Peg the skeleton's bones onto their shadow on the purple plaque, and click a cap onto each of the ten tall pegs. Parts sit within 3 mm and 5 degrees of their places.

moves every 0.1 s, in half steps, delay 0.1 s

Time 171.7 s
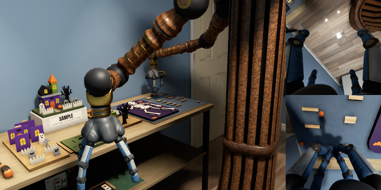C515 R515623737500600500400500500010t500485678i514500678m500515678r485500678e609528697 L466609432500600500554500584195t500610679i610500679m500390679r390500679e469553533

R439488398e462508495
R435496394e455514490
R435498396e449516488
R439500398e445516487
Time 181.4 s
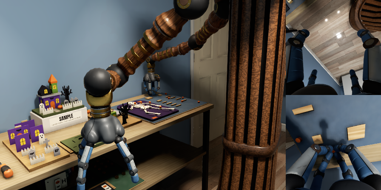C515 R513634757500600500403500526010t500485678i515500678m501515678r486500677e591530694 L466609432500600500554500584195t500610679i610500679m500390679r390500679e469553534

R501472496
R496456486500498500500
R490448469500494500500e517480512
R475452438500488500500e518484510
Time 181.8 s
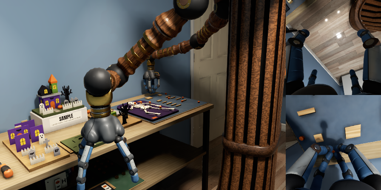C515 R512627754500600500403500524010t500485678i515500678m501515678r486500677e596528696 L466609432500600500554500584195t500610679i610500679m500390679r390500679e469553533

R464462411500484500500m499488493e513496505
R456476391498482499500e503506499
R451488385498480499500e489510494
R450498383498478499500e480512491
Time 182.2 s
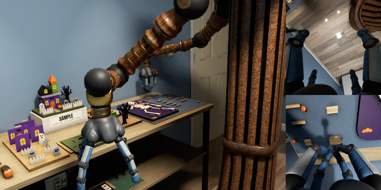C515 R503621732500600501401500511009t500485678i515500678m500514678r486500678e599528696 L466609432500600500554500584195t500610679i610500679m500390679r390500679e469553533

R450498383498478499500e474512491
R452500383498480499500e468512489
R452500383498480499500e462512489
R450502383500480500500e456512487
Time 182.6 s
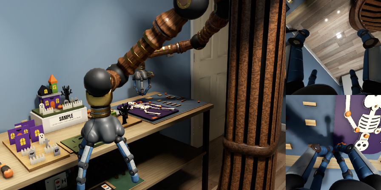C515 R492621707500600501400500495009t500485678i515500678m500514678r486500678e594530694 L466609432500600500554500584195t500610679i610500679m500390679r390500679e469553534

R451504385500480500500e453514483
R456504395497480501500e451512483
R462504408497484501500e453510483
R469506425500488500500e457508483
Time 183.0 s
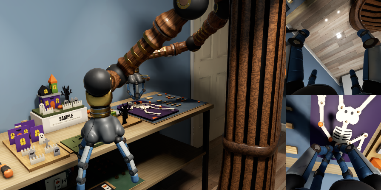C515 R482623685500600500402500481009t500485678i515500678m500514678r486500678e584533691 L466609432500600500554500584195t500610679i610500679m500390679r390500679e469553534

R476508441500490500500i493499496r507501496e465506485
R486508457497492501500
R491506471497494501500
R495504483500496500500
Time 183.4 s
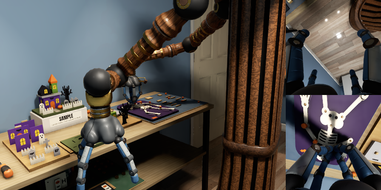C515 R477625674500600500403500474009t500485678i515499678m500514678r485500678e579534689 L466609432500600500554500584195t500610679i610500679m500390679r390500679e469553533

R499504491
hold
hold
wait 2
R501498498
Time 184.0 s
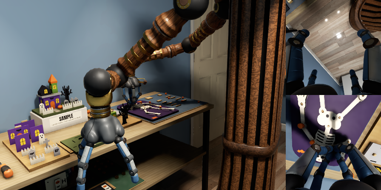C515 R477625673500600500403500474009t500485678i515499678m500514678r485500678e578535688 L466609432500600500554500584195t500610679i610500679m500390679r390500679e469553533

hold
hold
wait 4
R502506501
R504514501t500505497i495500497m500491495r505500497
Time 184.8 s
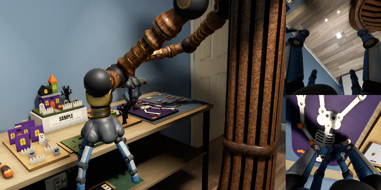C515 R477626673500600500403500474009t500485678i515499678m500514678r485500678e578535688 L466609432500600500554500584195t500610679i610500679m500390679r390500679e469553533

R504516499t500502499i498500499m500497498r502500499
R503510499t500499500i501500500m500501500r499500500
R501504498t500499500i501500500m500501500r499500500
Rt500498500i502500500m500502500r498500500
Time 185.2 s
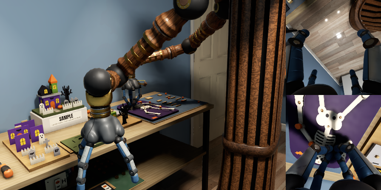C515 R477628674500600500403500474013t500484678i516499678m500516678r484500678e578536687 L466609432500600500554500584195t500610679i610500679m500390679r390500679e469553533

Rt500498500i502500500m500502500r498500500
Rt500498500i503500500m500503500r497500500
Rt500498500i502500500m500503500
Rt500502501i499501501m500498501r501500501
